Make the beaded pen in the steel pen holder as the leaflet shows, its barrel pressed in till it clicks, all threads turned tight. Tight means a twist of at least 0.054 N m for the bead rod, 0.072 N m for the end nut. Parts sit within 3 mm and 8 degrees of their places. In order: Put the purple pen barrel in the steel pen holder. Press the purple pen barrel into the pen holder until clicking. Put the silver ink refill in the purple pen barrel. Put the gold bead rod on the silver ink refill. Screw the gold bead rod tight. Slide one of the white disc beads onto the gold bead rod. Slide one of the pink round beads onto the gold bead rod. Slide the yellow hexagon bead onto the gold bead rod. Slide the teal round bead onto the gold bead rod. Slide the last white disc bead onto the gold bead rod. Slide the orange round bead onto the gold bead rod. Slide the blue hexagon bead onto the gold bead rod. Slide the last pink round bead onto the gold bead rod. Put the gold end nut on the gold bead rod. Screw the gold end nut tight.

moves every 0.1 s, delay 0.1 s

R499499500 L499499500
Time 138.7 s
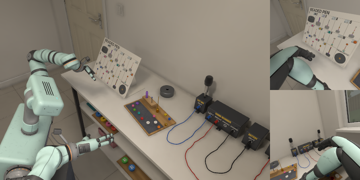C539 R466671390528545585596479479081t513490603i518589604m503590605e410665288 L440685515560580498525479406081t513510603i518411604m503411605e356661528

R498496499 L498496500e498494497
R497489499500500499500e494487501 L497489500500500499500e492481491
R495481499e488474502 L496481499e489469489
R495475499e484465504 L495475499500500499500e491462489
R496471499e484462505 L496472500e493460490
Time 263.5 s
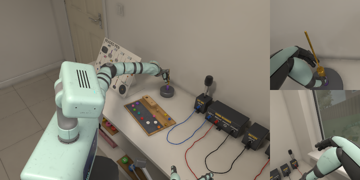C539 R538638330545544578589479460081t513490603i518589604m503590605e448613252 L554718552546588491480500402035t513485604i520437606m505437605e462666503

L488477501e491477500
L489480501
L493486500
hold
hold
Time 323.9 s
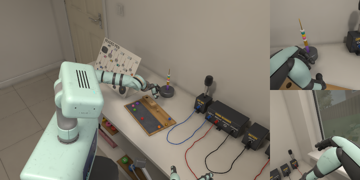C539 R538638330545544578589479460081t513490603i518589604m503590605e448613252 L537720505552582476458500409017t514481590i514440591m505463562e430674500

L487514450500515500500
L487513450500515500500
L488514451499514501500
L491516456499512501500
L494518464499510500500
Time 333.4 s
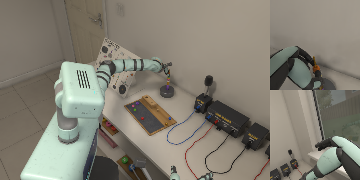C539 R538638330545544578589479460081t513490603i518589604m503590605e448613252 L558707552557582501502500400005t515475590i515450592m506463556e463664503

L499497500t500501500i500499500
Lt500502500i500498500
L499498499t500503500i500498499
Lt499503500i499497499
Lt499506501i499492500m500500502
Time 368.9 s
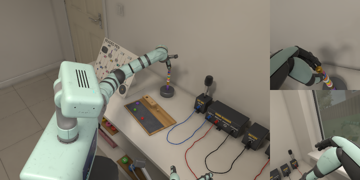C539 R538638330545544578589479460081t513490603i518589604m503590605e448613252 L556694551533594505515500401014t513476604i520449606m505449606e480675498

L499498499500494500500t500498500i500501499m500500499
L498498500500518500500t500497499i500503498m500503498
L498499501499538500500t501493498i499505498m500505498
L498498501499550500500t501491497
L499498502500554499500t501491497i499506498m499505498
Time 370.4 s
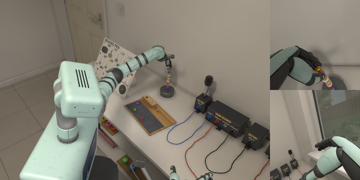C539 R538638330545544578589479460081t513490603i518589604m503590605e448613252 L557694551534594498497499400015t513476604i521448605m506448605e477674499

L500497498501470499500
L498497499500494499500t500498501i500500499m500499500
L497498500499518500500t501497499i500501499m499502498
L497499501499538500500t501493498i499503499m499505498
L498498501499550500500t501491497i499505499m500506498
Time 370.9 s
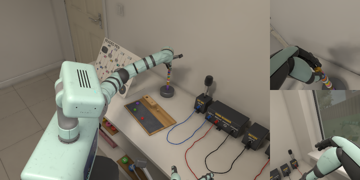C539 R538638330545544578589479460081t513490603i518589604m503590605e448613252 L557694551534594504511500401011t513473604i520451605m505450605e475673500

L499497502500554500500t500491497i499506498m500505498
L500498502500553499500t500494498i499505498m500503498
L501498501500544498500t500498500i500501500m500501500
L501497500500530498500t500501500i500499500m500499500
L499497499500506499500t500501500i500498500m500498500
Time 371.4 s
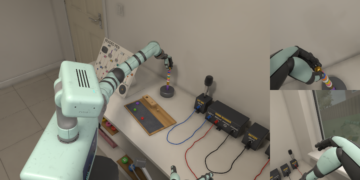C539 R538638330545544578589479460081t513490603i518589604m503590605e448613252 L557694552524594476430500429010t514473604i520451605m505451605e478673499

L497497498500482500500t500502500i500498500m500498500
L497498497500462501500t500501500
L497498496500451500500
L499498495500446500500t500499500
L500498496500446500500t499497500i500503500m500502500e525494494
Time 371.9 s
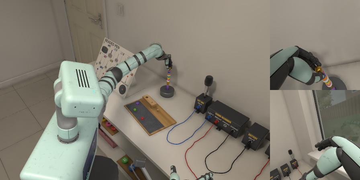C539 R538638330545544578589479460081t513490603i518589604m503590605e448613252 L556694551532594491477499403014t513475604i520449605m505448605e473672500

L500497497501456499500t499495500i499501500
L500497498501470499500m500499500
L498498499500494500500t501498499i499502499m500502499
L497498500499518500500t501494498i500505498m500504498
L497498501499538500500t502491497i499506498m500507497
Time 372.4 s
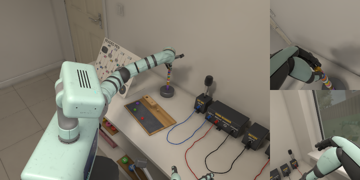C539 R539638330545544578589479460081t513490603i518589604m503590605e448613252 L557694551533594509525500403011t513473604i520450605m505448605e478671499

L498498501500550499500t501490497
L499497502500555499500
L500497503500554499500t499491497
L501497502500544499500m499504499
L500497500500532499500t498491497
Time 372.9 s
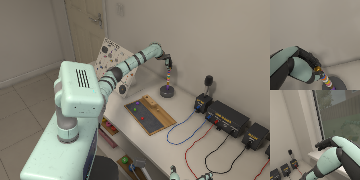C539 R538638330545544578589479460081t513490603i518589604m503590605e448613252 L557695552526594478438499421009t514472604i520451605m506450604e475673500

L499497499500517499500
hold
Lt499492498i500503500
Lt498494498i500502500m500503499
Lt499495498m500502499
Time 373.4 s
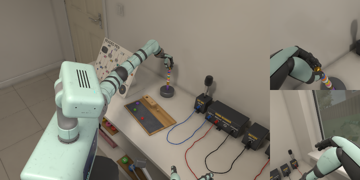C539 R538638330545544578589479460081t513490603i518589604m503590605e448613252 L557694551521594473423499436010t513473604i520451606m505450605e479671499

Lt500498499i500501499m500501499
Lt501500500i500500499m500499500
Lt500501500i500499500
L498497499500499500500t500501500i499498500m500498500
L498497499500489500500
L498498498500476500500
L497498497500462500500
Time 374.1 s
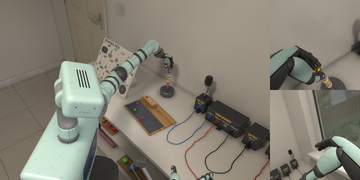C539 R538638330545544578589479460081t513490603i518589604m503590605e448613252 L557694552524594476431499427014t514475604i519449605m505447605e474672500

L497498496500451500500
L499498495500446500500e505491499
L500498496500446499500t499498500i501499500m501502500
L500497497501455499500t499495500m501504500
L499496498501470500500
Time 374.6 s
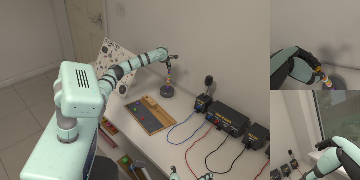C539 R538638330545544578589479460081t513490603i518589604m503590605e448613252 L557694551534594505515500401013t513474604i520448605m505448605e478669499

L498497499500495500500t499500500m499500500
L498498500499518500500t501496499i500502500m499502499
L497499501499537500500t502492497i499504499m499504498
L498498502499550499500t502490497i499505499m500505498
L499497503500555499500t500491497
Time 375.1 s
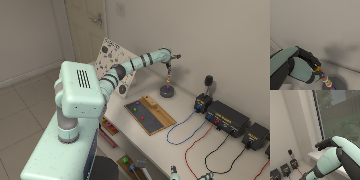C539 R538638330545544578589479461081t513490603i518589604m503590605e448613252 L557695551533594497493499400009t514471604i520449605m505450605e471669501

L500497503501553499500t500493498
L501498501500544499500t500498500i500501500m500501500
L501498500500530499500t500501500i500499500m500499500
L499497499500505499500i500498500m500498500
L498497498500482499500t500500499m500498500
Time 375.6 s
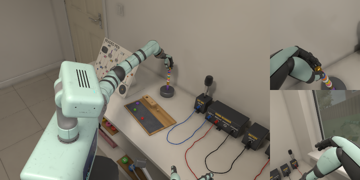C539 R539638330545544578589479460081t513490603i518589604m503590605e448613252 L557694552523594475426499432012t514473605i520449605m505450605e476671500

L497497497500463500500
L497498496500450500500
L499499495500446500500e507487500
L500498496500447500500t498499501i500503500m500502501
L500497497500456499500t498497501i500505500m500504501
